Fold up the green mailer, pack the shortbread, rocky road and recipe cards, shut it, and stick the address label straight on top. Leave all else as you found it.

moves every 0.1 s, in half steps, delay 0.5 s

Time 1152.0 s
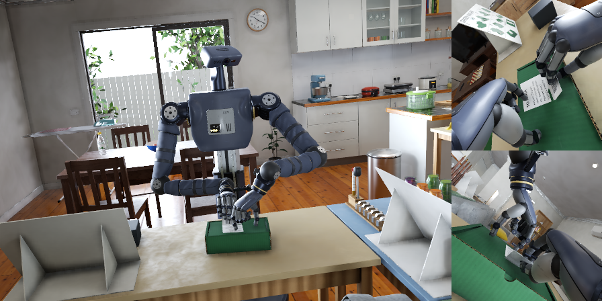C512 R491639592498570429505429430000t515543623i521553625m504554624r488553620l472552609e411620663 L503641574499600500597501524040t515492624i515416625m506457574r490460566l479461560e583597632

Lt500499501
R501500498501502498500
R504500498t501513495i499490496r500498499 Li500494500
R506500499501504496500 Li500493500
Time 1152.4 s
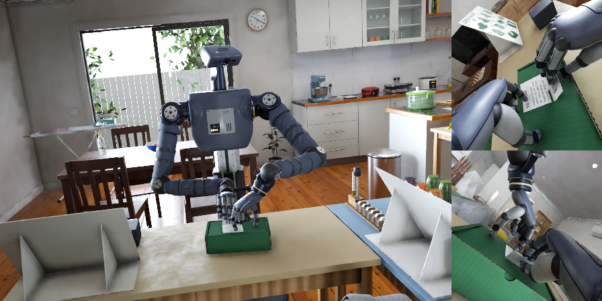C512 R490639592498570429505429430000t515543623i521553625m504554624r488553620l472552609e411620663 L502641573498600499597502524040t515492624i515418625m506457574r490460566l479461560e583597632

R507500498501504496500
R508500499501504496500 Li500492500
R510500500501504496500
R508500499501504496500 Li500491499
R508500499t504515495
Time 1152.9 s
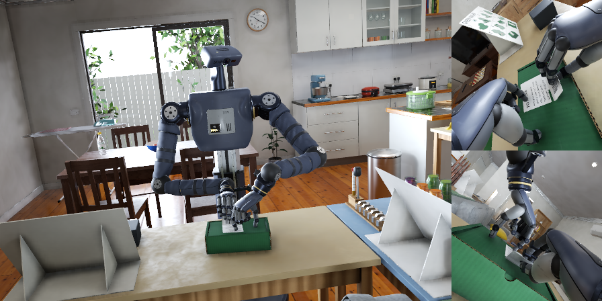C512 R491639592498571429503429429000t514543623i520553625m504554624r488553620l472552609e412621663 L502641573498600499597502524040t515492625i515417626m506457574r490460566l479461560e583597632

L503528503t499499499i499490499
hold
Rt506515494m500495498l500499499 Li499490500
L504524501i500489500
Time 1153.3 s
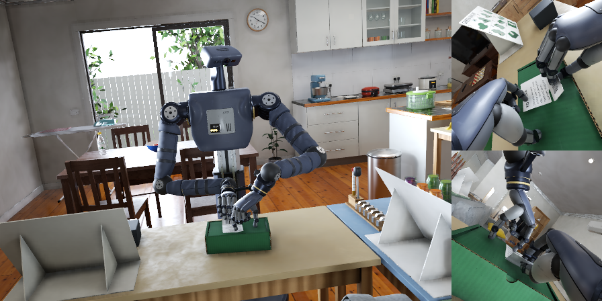C512 R491639592497571429499429429000t512542623i520552624m504554624r487553621l472552609e414622664 L502641573498600499597502524040t515492625i515417626m506457574r490460566l479461560e583597632

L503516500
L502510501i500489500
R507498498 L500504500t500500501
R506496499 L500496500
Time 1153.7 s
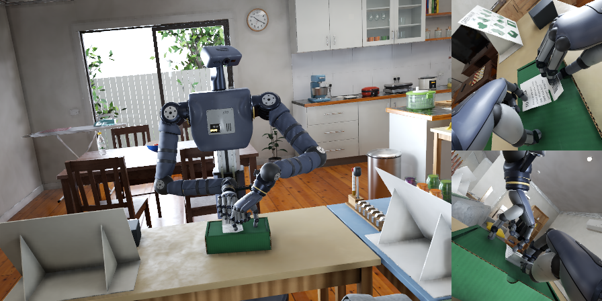C512 R491639592497571429498429429000t512542624i520552624m504554624r487554621l472552609e414622664 L502641573498600499597502524040t515492624i515417625m506457574r490460566l479461560e583597632

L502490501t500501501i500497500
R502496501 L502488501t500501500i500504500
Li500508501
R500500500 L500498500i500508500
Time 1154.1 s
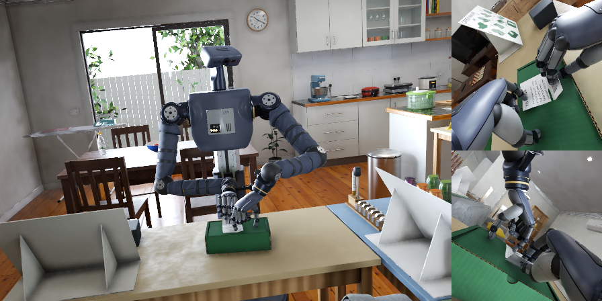C512 R491639592497571430498429429000t513542624i520552624m504554625r487554621l472552609e414622664 L503641574498600499597502524042t515491624i515411625m506457574r490460566l479461560e584597632

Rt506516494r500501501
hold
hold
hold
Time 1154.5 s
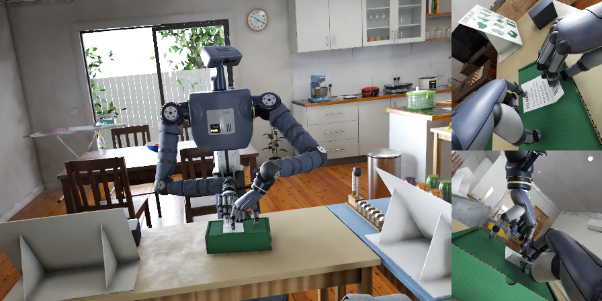C512 R492638592498571430498430429000t514542624i520552624m504554625r488552620l472552608e415622664 L503639574500600500597500524044t515492625i515408625m506457574r490460566l479461560e584596631

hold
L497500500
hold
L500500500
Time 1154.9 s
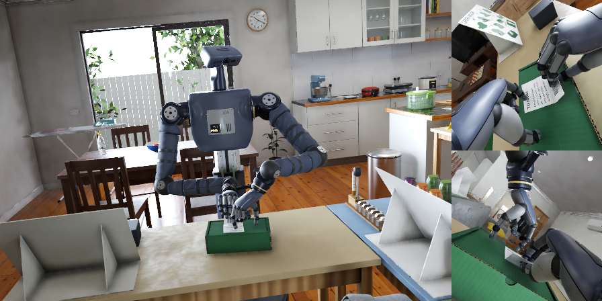C512 R492638592498571430498430429000t514542624i520552624m504554625r488553621l472552608e415622664 L503639574500600500597500524041t515492625i515415625m506457574r490460566l479461560e584596631

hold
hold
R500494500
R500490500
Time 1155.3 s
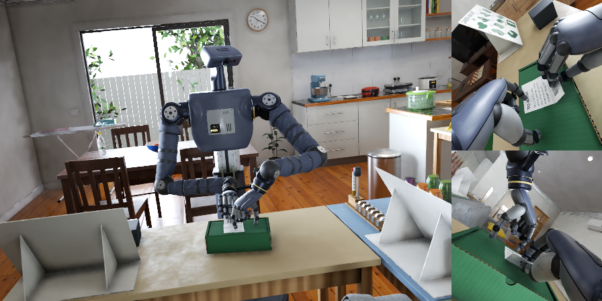C512 R492638592498571430498430429000t514542624i520552624m504554625r488553621l472552608e415622664 L503639574500600500597500524041t515492625i515415625m506457574r490460566l479461560e583596631

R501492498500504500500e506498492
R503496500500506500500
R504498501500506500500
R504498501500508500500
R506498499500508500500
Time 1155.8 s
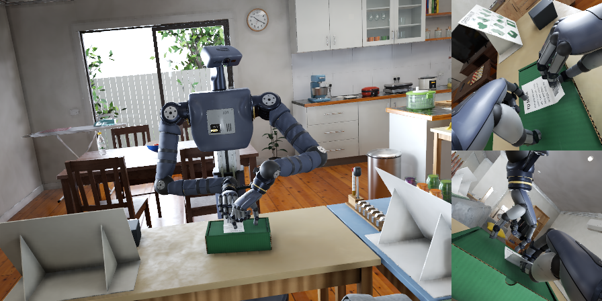C512 R492638592498571430498430429000t514542624i520552624m504554625r488553621l472552608e415622664 L503639574500600500597500524041t515492625i515415625m506457574r490460566l479461560e583596631

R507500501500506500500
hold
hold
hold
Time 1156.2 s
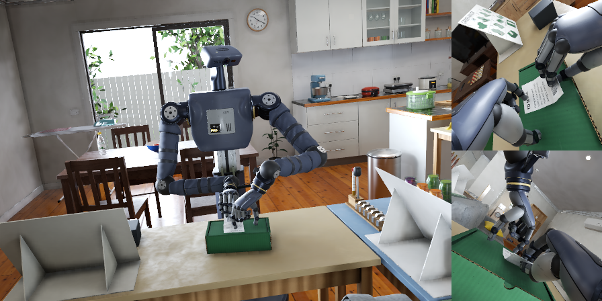C512 R493637592495571430495430429000t514542624i520552624m504554625r488553621l472552608e418622663 L503639574500600500597500524041t515492625i515415625m506457574r490460566l479461560e583596631

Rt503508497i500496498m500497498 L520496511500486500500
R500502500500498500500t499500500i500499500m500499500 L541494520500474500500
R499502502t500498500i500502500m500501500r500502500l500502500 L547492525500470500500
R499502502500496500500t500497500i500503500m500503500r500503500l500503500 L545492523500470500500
